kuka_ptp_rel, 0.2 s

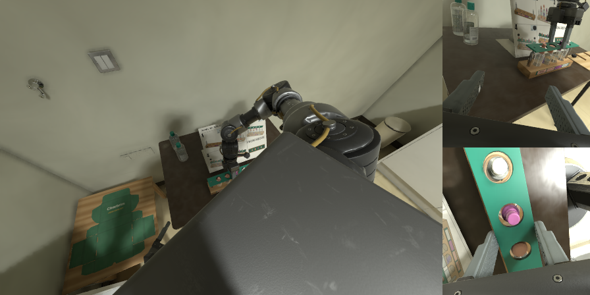R joints 58 51 -106 103 -58 -16 70, 321 -343 110, -19 7 -98, -90 38 21, 49. L joints 7 36 -82 100 18 7 -161, 294 24 148, 47 -86 -22, -88 -48 0, 83. Torso joints 929. Base. Head -44 54. Camera 102 -50 865, 42 -41 -81, -70 -72 0

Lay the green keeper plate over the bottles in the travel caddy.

R: PTP_REL {A1 -0.02, A2 -0.02, A3 0.00, A4 0.08, A5 0.00, A6 -0.09, A7 0.08}
R: GRIP(43.6)
L: PTP_REL {A1 -0.05, A2 0.04, A3 -0.01, A4 0.05, A5 0.04, A6 0.04, A7 -0.06}
